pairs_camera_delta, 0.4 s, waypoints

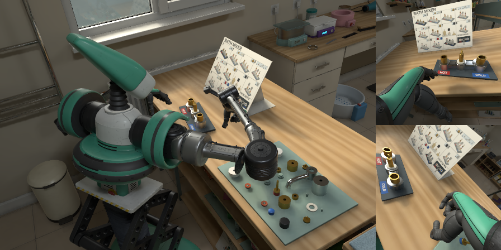R 176 0 1360, -11 82 56, 58 -40 71, 19, tips 17 23 106, 17 71 107, 6 44 74, -10 40 66, -21 39 60. L -136 -88 1615, 45 86 26, -69 51 -51, 96, tips 15 12 123, 21 -106 124, 4 -106 125, -13 -107 122, -28 -104 102. Base. Camera 927, -10 -81 -58

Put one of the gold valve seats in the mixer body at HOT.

R: position x=+67 y=+63 z=-86 rotation rx=-2.0 ry=+24.0 rz=+11.5 grip=+1 thumb thumb_x=+0 thumb_y=+0 thumb_z=+0 index index_x=+0 index_y=+0 index_z=+0 middle middle_x=+0 middle_y=+0 middle_z=+0 ring ring_x=+0 ring_y=+0 ring_z=+0 little little_x=+0 little_y=+0 little_z=+0 | L: position x=+0 y=+0 z=+0 | base forward=+0 left=+0 turn_left=+0.0
